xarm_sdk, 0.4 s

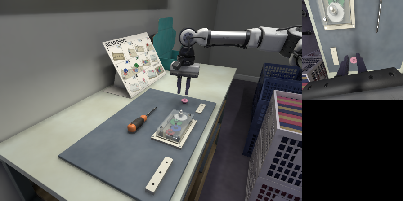R 672 -228 92, 0 2 -100, 98 20 0, 22. Camera 422 442 418, 46 -75 -47, -85 -52 0
arm.set_servo_cartesian([672.5, -227.8, 91.8, 179.9, -1.1, 101.7])
arm.set_gripper_position(171)

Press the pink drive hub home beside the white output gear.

arm.set_servo_cartesian([676.8, -268.7, 67.7, 179.9, -0.7, 104.5])
